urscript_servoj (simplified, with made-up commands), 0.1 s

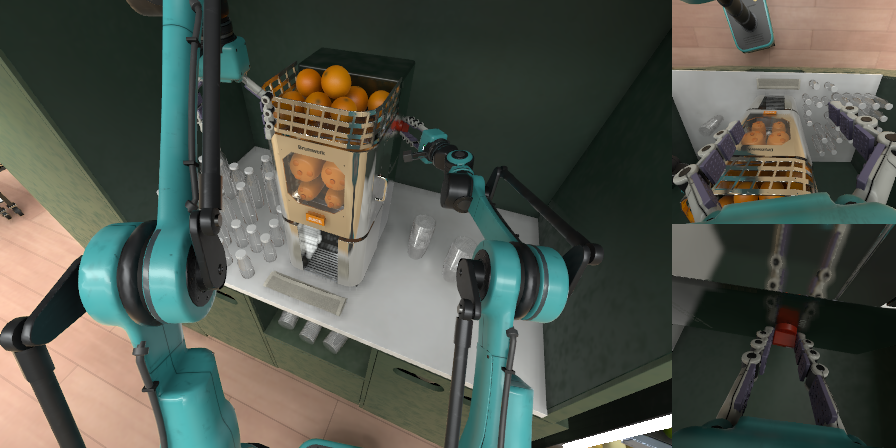R joints 1 51 109 79 30 14, 942 -60 536, 87 49 -10, 13 -2 99, 31. L joints 12 27 52 0 90 -12, 544 289 708, 0 0 -100, 0 100 0, 116. Torso joints 472. Camera 57 14 1013, 68 12 -73, 17 -99 0
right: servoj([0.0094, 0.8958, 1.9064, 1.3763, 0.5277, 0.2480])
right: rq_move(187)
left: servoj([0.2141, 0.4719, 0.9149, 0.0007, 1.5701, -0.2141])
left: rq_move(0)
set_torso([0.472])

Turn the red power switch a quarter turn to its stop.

right: servoj([0.0060, 0.9602, 2.0163, 1.7673, 0.5150, -0.2889])
right: rq_move(255)
left: servoj([0.2148, 0.4661, 0.9183, 0.0009, 1.5689, -0.2148])
